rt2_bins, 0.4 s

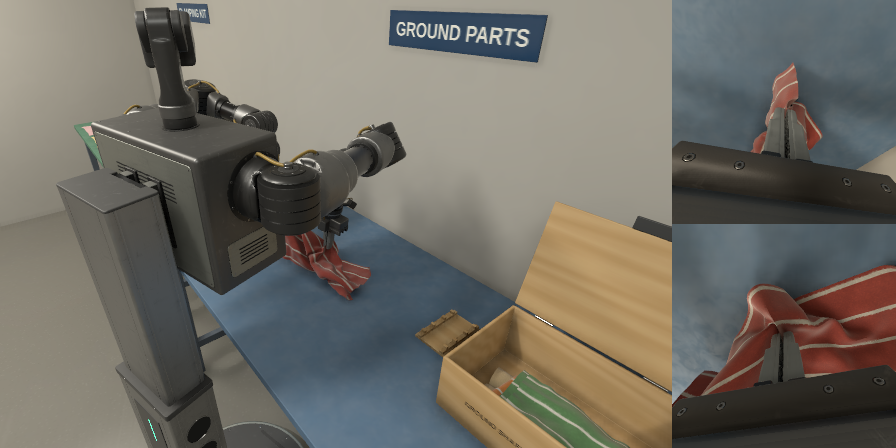R 511 29 71, -1 13 -99, 0 -99 -13, 2. L 442 186 172, -1 -15 -99, 100 2 -1, 2. Base. Camera -370 -711 803, 68 54 -49, 62 -79 -1

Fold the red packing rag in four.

0 128 143 114 128 128 128 255 128 131 128 130 127 126 255 128 128 128
